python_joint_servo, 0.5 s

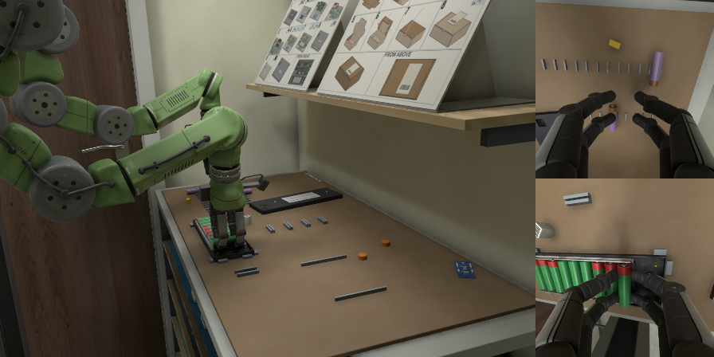R joints -11 -33 60 81 147 131 -122, 395 -74 896, 1 25 -97, 0 -97 -25, 13, tips 19 -15 147, 18 15 146, -18 15 146, -18 -15 146. L joints 21 -15 70 56 124 143 14, 467 344 945, 0 0 -100, -2 100 0, 25, tips 18 21 147, 18 -20 147, -18 -21 147, -18 20 147. Torso joints 768. Base. Camera 184 -1042 1279, 29 92 -25, 95 -32 -5
right.servo_j([-0.195, -0.584, 1.055, 1.412, 2.558, 2.288, -2.137])
right.gripper.move(0.013)
right.move_thumb(0.019, -0.015, 0.147)
right.move_index(0.018, 0.015, 0.146)
right.move_middle(-0.018, 0.015, 0.146)
right.move_ring(-0.018, -0.015, 0.146)
left.servo_j([0.362, -0.266, 1.216, 0.980, 2.162, 2.492, 0.249])
left.gripper.move(0.025)
left.move_thumb(0.018, 0.021, 0.147)
left.move_index(0.018, -0.020, 0.147)
left.move_middle(-0.018, -0.021, 0.147)
left.move_ring(-0.018, 0.020, 0.147)
torso.move(0.768)
base.move(0.000, 0.000, 0.000)

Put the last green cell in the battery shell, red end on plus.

right.servo_j([-0.196, -0.583, 1.053, 1.411, 2.559, 2.287, -2.135])
right.gripper.move(0.023)
right.move_thumb(0.019, -0.019, 0.146)
right.move_index(0.018, 0.019, 0.146)
right.move_middle(-0.018, 0.020, 0.146)
right.move_ring(-0.018, -0.019, 0.145)
left.servo_j([0.362, -0.264, 1.216, 0.979, 2.162, 2.492, 0.248])
left.move_index(0.018, -0.020, 0.146)
